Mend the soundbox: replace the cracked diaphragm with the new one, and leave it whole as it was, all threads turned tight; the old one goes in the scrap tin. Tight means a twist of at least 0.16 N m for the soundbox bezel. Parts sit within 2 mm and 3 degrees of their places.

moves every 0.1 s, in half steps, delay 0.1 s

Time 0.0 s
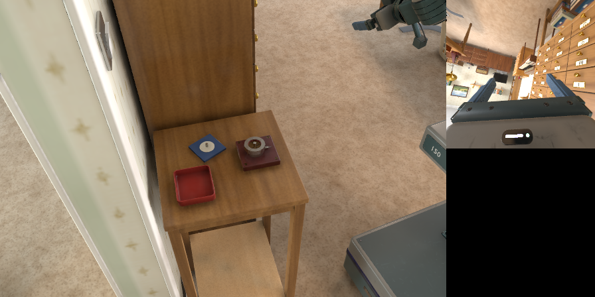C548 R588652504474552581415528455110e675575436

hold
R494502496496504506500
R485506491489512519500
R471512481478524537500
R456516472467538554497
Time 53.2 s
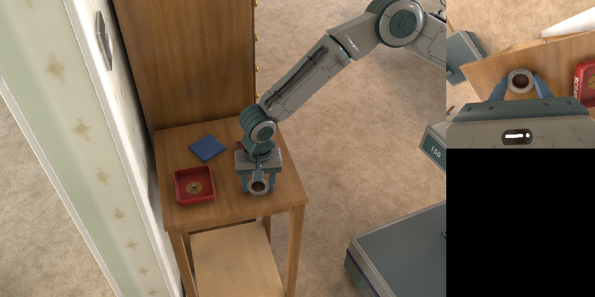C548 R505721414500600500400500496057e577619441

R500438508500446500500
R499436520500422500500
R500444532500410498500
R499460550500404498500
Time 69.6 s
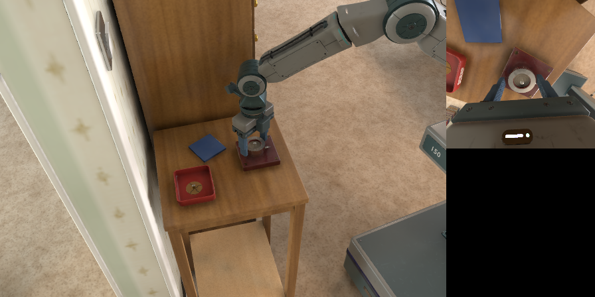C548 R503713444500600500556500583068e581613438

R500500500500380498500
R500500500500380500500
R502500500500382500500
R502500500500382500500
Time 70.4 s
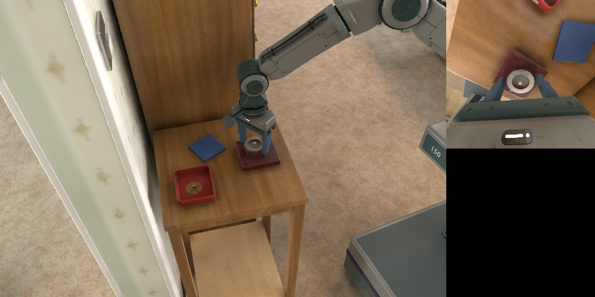C548 R503713444500600500413500550068e582615451

R500500500500380500500
R500500500500380500500
R500500500500382500500e502518540
R500500500500382500500
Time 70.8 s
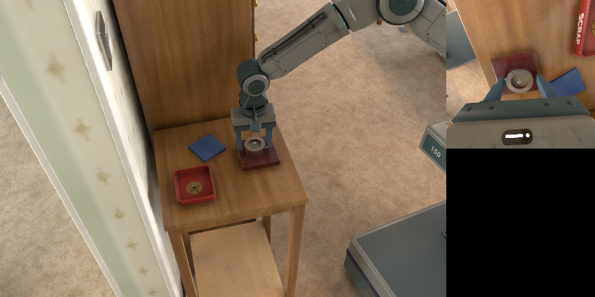C548 R503713444500600500405500470068e582617458

R500500500500382498500
R500500500500380498500
R500500500500380500500
R500500500498384500500
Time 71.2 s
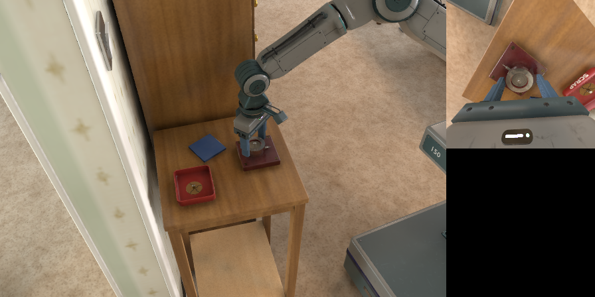C548 R503713444500600500458500409068e582621464

R500500500498404500500
R500500500500430500500
R502500500500462500500
hold
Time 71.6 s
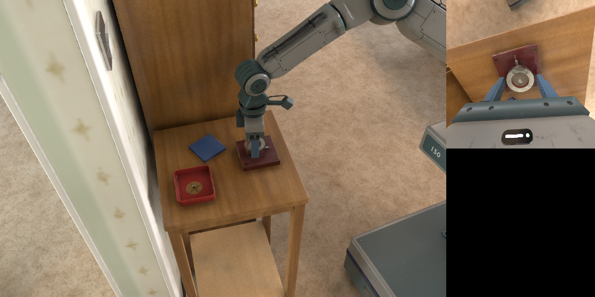C548 R503713444500600500508500400068e583623468

R500500500500498500500
hold
hold
R500500500500522500478
R500500500500548500500
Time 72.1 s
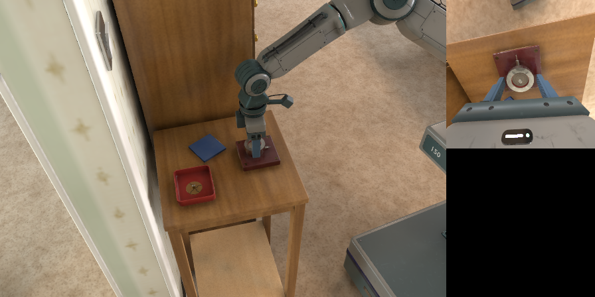C548 R503713444500600500505500400057e583623468

R500500498500578500500
R500500498500598500500
R500500498500608500500
R500500498500612500500
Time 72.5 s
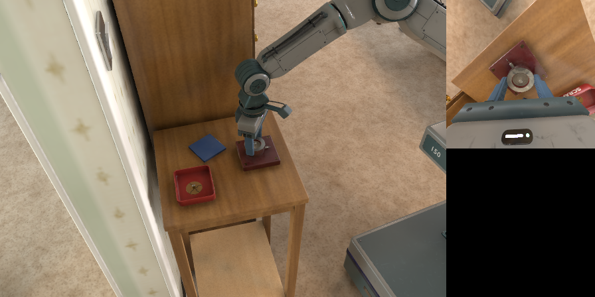C548 R504713445500600500446500416056e583620463

R500500496500612500500e499486476
R500500496500612500500
R500500496500612502500
R498500496500614502500
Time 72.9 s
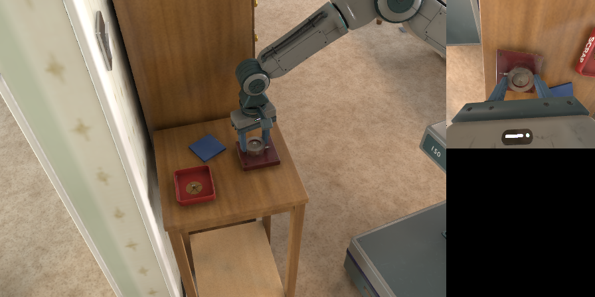C548 R504713445500600500402500478056e582617458

R498500496500614500500
R498500496500612500500
R496500494500612502500
R496500494500612502500
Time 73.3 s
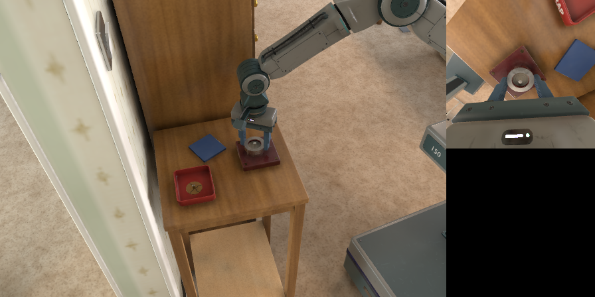C548 R504713445501600500415500553056e582615451

R496500496500612502500
R494500496500612502500
R494500496500612502500
R494500496500612502500
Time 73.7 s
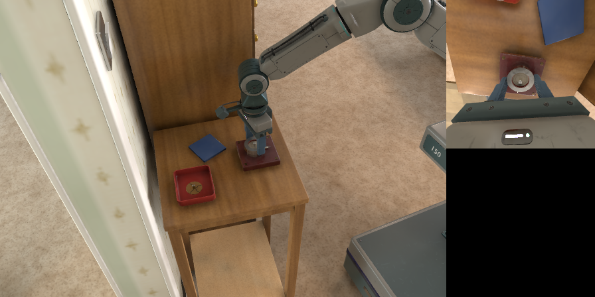C548 R504713444501600500477501597056e581614445

R494500496502612502500e499498472
R494500498502614502500
R494500498502614502500
R494500498502612502500
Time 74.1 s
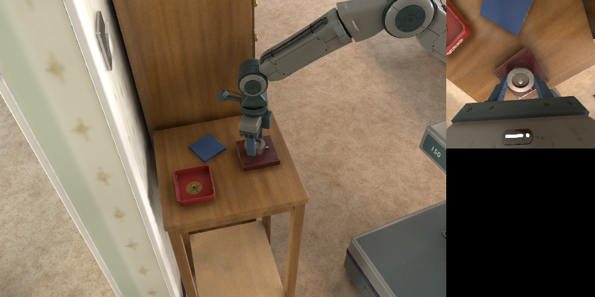C548 R504713444501600499552500585056e581613439

R494500498502612502500
R494500500502612502500
R494500500502612502500
R496500500502612500500
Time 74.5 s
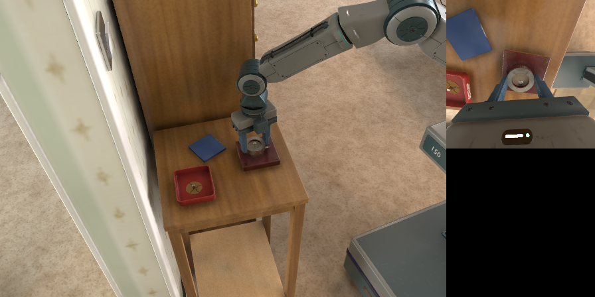C548 R504714444500600499597500525056e581613432

R496500500502612500500
R496500500502610500500
R498500500502600500500
R498500500502588500500
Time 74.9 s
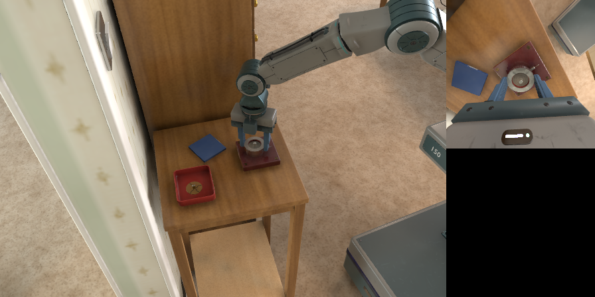C548 R504714444500600500588500452056e580615426

R498500500500570500500
R498500500500554500500
R500500500500540500500
R500500500500530500500
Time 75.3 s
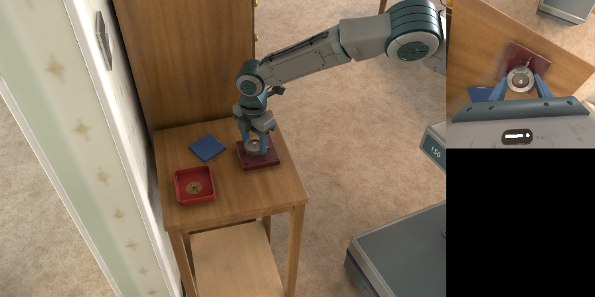C548 R504714444500600500562500422056e579616422

R500500500500518500500
R500500500500498500500
hold
R502500500500496500500
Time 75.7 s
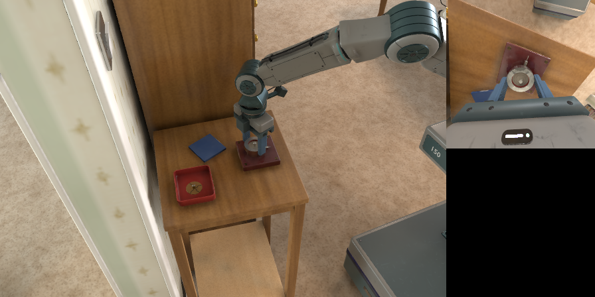C548 R503714444500600500560500420056e579616422

hold
hold
R502500500500498500524
hold
hold
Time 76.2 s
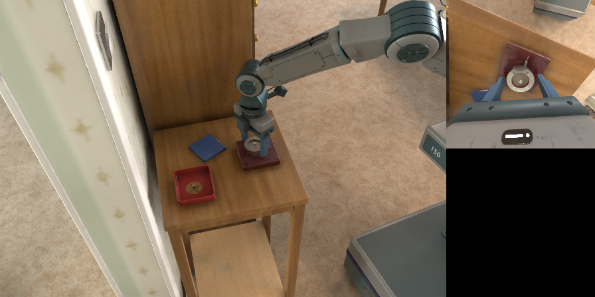C548 R504714444500600500560500420080e579616422

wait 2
R500490500
R500478500500500500505
R498454500503486510500
R498434500505466522500
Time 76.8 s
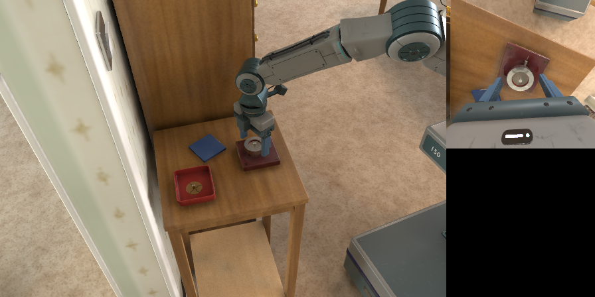C548 R504711444500600500561500420085e581613422

R506422500510444536500
R520422499516430543503
R540432498524422547500
R558442495531424548500
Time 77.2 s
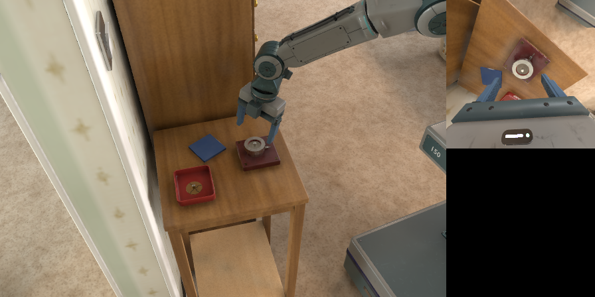C548 R506696444474596503584524451088e599594424

R562456495532434542500
R554464495530448534500
R538476496523464523500
R524484497515478515500
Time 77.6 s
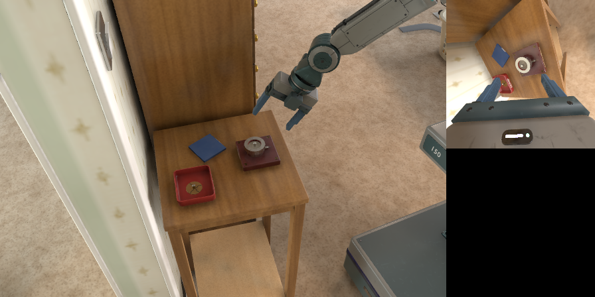C548 R517687443446584505584554496088e618582430

R512492499508488508500
hold
hold
hold
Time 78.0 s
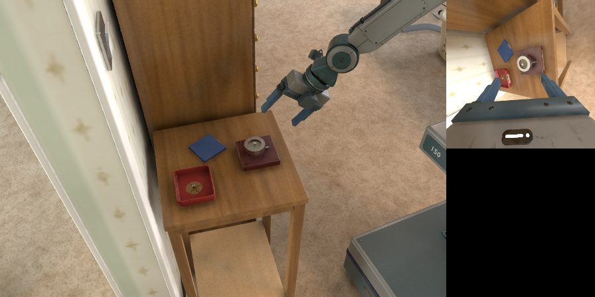C548 R519686443442581505581558506088e620581432

hold
hold
hold
hold
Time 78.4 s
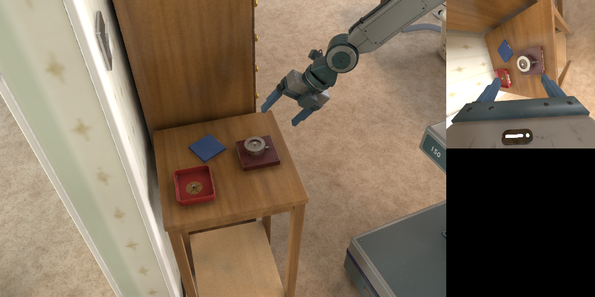C548 R519686443442581505581558506088e620581432

hold
hold
hold
hold
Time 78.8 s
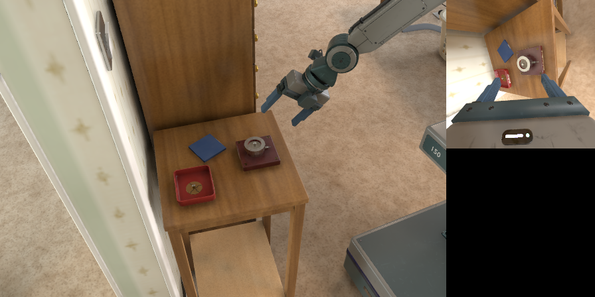C548 R519686443442581505581558506088e620581432

done
